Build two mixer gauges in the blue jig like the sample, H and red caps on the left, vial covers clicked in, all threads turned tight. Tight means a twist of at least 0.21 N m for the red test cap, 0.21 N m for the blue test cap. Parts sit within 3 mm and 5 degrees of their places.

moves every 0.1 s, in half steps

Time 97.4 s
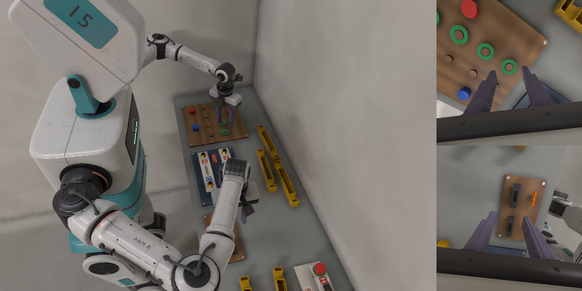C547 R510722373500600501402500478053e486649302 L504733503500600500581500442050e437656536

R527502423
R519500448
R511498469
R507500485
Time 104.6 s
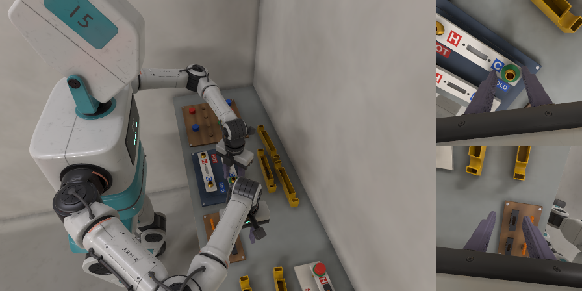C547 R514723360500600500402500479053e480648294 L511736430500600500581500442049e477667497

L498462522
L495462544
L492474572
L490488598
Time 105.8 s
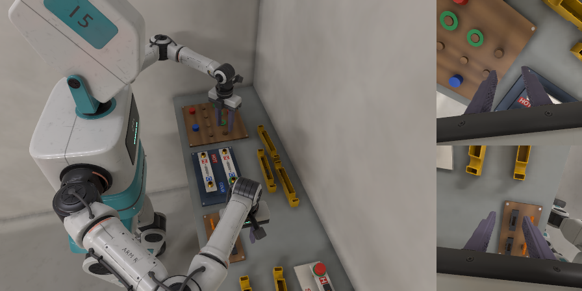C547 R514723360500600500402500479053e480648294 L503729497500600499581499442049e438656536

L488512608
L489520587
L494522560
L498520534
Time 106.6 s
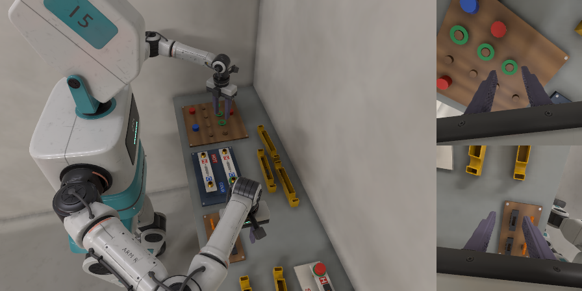C547 R514723360500600500402500479053e480648294 L501734519500600500581500442049e429655539

L500508498
L502520498
L502534500
L500542502
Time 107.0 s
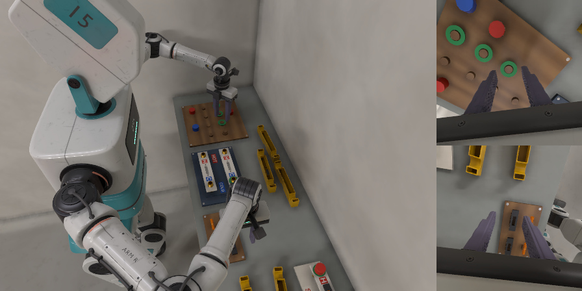C547 R514723360500600500402500479053e480648294 L501738519500600500581500442049e430657539

L500536500
L500526500
L500514500
L500508500
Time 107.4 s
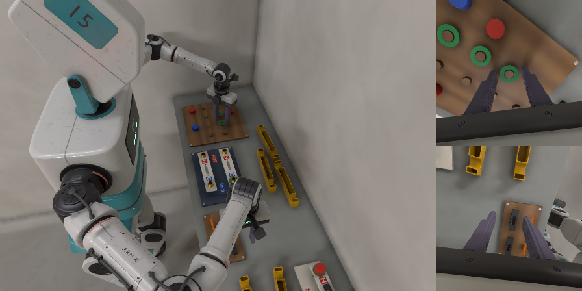C547 R514723360500600500402500479053e480648294 L501744519500600500581500442049e430658538

hold
L500502500
L500502500500500500460
L500502500500500500460
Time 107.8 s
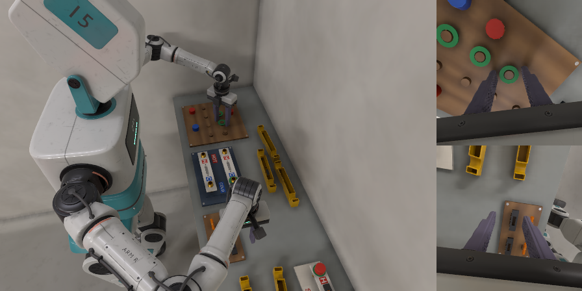C547 R514723360500600500402500479053e480648294 L501745519500600500581500442049e431659538

L500500500500500500460
hold
L500500500500500500460
L500500500500500500490
L500500500500500500490
L500500500500500500490
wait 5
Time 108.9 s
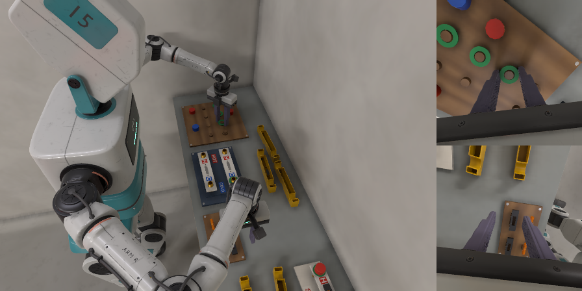C547 R514723360500600500402500479053e480648294 L501745519500600500581500442037e431659538

L498486500
L499470496
L499452484e497482504
L496438465e502480502
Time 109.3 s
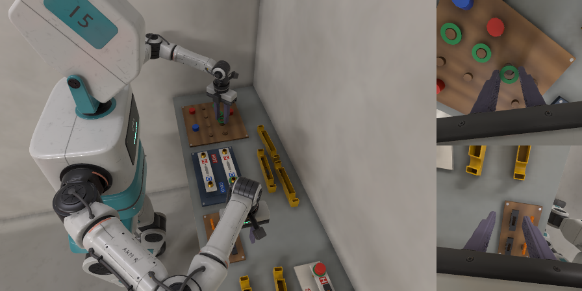C547 R514723360500600500402500479053e480648294 L501739517501600500581499442037e430656539

L492442440e508486499
L490456417
L487476396
L485490382
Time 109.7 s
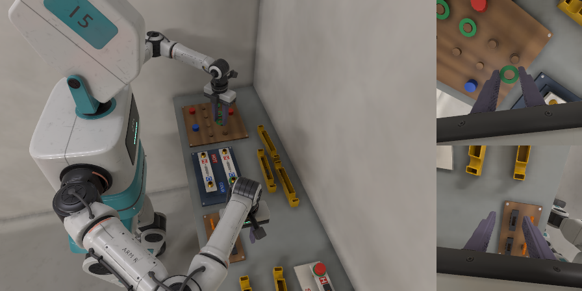C547 R514723360500600500402500479053e480648294 L498729500501600500581500442037e434655538

L484498376
L483500373
L483500373e574514458
L483502373
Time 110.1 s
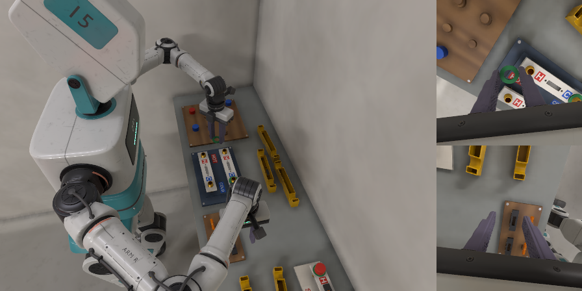C547 R514723360500600500402500479053e480648294 L495729472500600501581500442037e448659530

L485500374
L484500376
L484502380
L485504386
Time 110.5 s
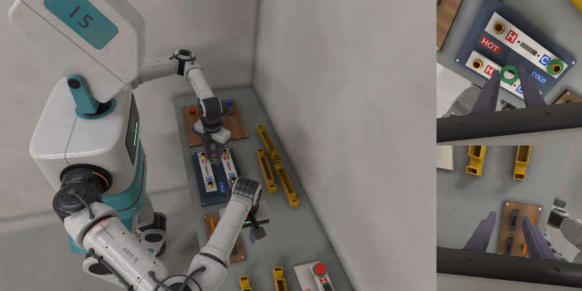C547 R514723360500600500402500479053e480648294 L491729444500600501581500442037e466664514

L488514403
L490522425
L494522450
L497516471
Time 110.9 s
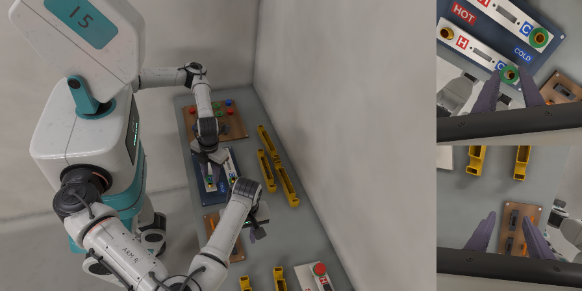C547 R514723360500600500402500479053e480648294 L489733427500600500581500442037e475668500

L498508488
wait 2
L500500500
hold
L502504500
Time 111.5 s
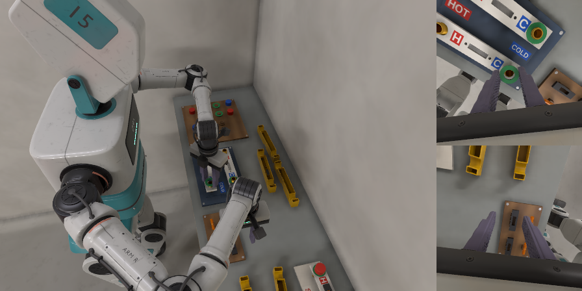C547 R514723360500600500402500479053e480648294 L489734425500600500581500442037e475669499

L502508502
L500510500
L500510500
L500510500
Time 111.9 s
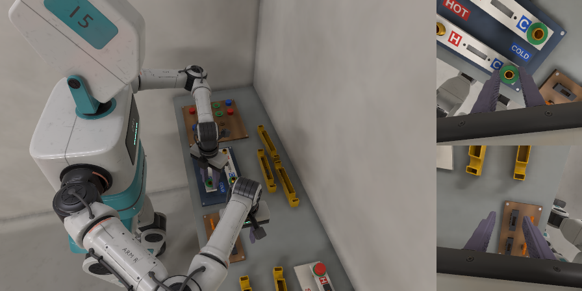C547 R514723360500600500402500479053e480648294 L489736425500600500581500442037e475669499

L500510500
L500510500
L500508500
L500504500500500500512
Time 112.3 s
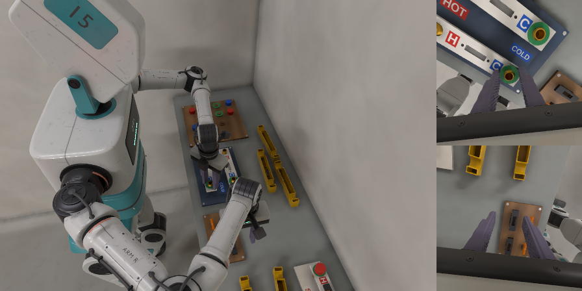C547 R514723360500600500402500479053e480648294 L489738425500600500581500442037e474670499

hold
hold
hold
hold
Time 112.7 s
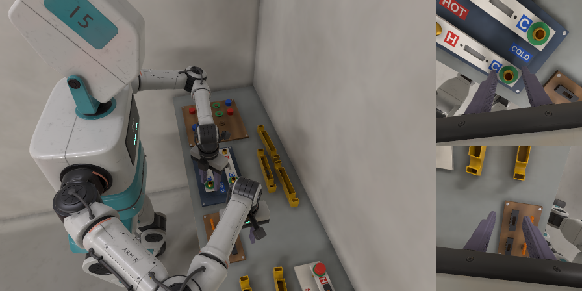C547 R514723360500600500402500479053e480648294 L489738425500600500581500442048e474670499

hold
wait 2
L500488502
L499474504
L501462516
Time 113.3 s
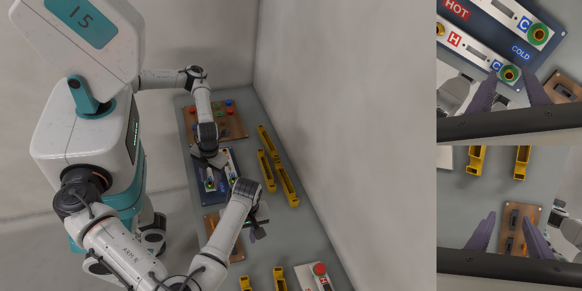C547 R514723360500600500402500479053e480648294 L489735425500600500581500442049e475669499

L502458535
L506470562
L508486585
L509494605
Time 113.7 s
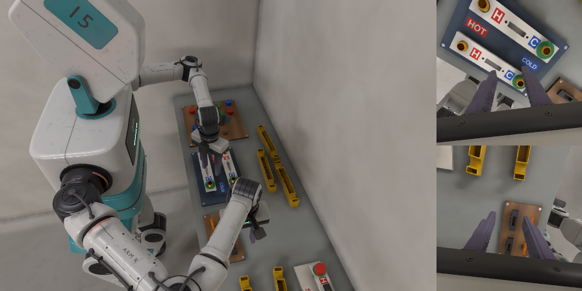C547 R514723360500600500402500479053e480648294 L490729438500600500581500442049e469665511

L510498619
L509500625
L509502627
L509500627
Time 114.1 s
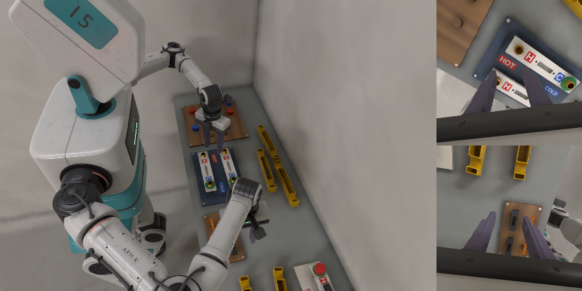C547 R514723360500600500402500479053e480648294 L492728462500600499581499442049e450660529

L511500628
L511500626
L509500625
L511500626
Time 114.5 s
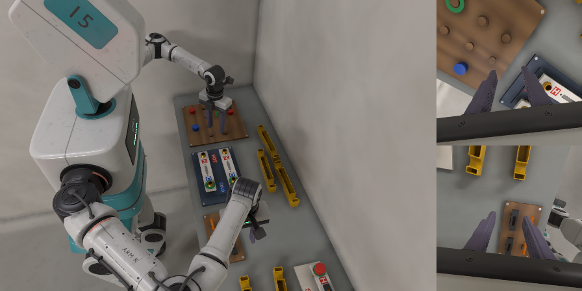C547 R514723360500600500402500479053e480648294 L494728494500600499581499442049e433656538

L511502628
L510502623
L509502615
L508512597
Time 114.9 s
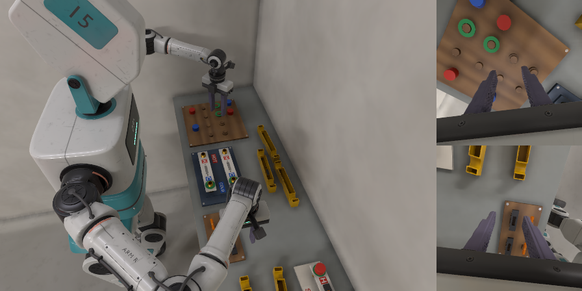C547 R514723360500600500402500479053e480648294 L496728519500600499581499442049e424653540

L505524576
L506526552
L503520531e502496500
L502510512
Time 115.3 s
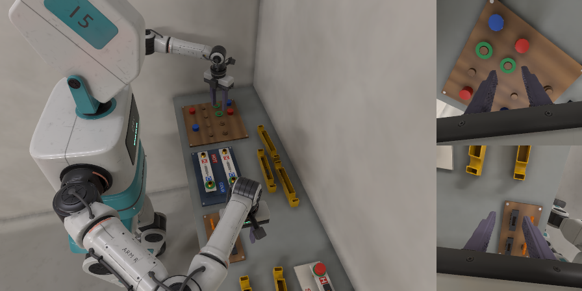C547 R514723360500600500402500479053e480648294 L497734534500600499581500442049e424653540

hold
hold
L500508500
L500520500
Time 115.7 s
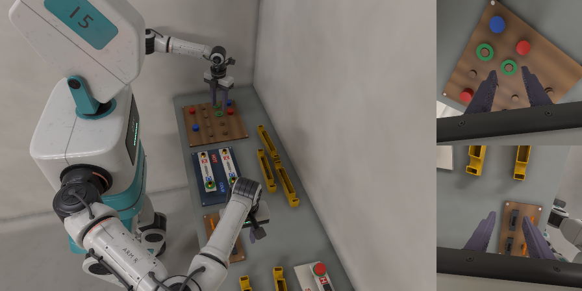C547 R514723360500600500402500479053e480648294 L498734535500600500581500442049e424653540

L500534500
L500544500
L500538500
L500524500
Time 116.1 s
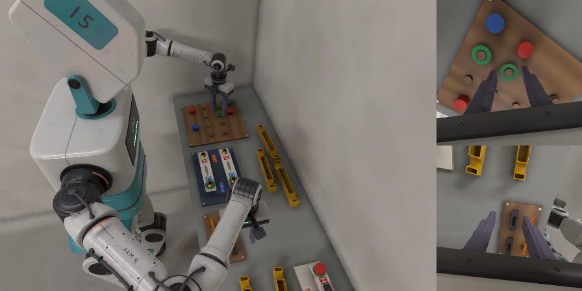C547 R514723360500600500402500479053e480648294 L498743535500600500581500442049e425655540

L500514500
L500508500
L500504500
L500502500
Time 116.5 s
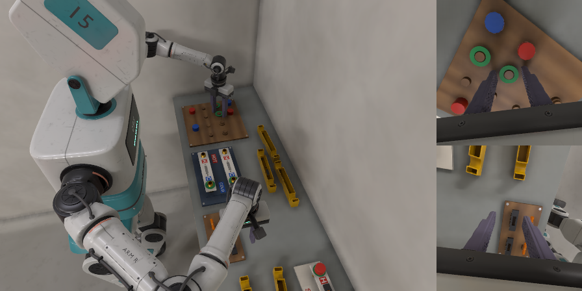C547 R514723360500600500402500479053e480648294 L498745535500600500581500442049e426656540

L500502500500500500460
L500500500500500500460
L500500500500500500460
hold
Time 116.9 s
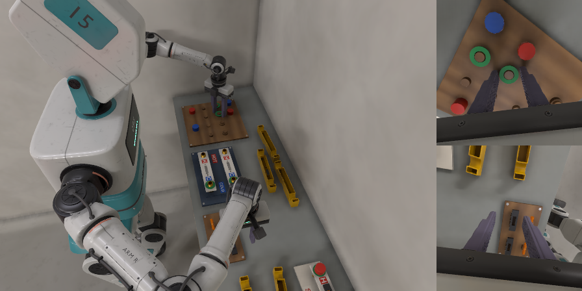C547 R514723360500600500402500479053e480648294 L498745535500600500581500442037e426656540

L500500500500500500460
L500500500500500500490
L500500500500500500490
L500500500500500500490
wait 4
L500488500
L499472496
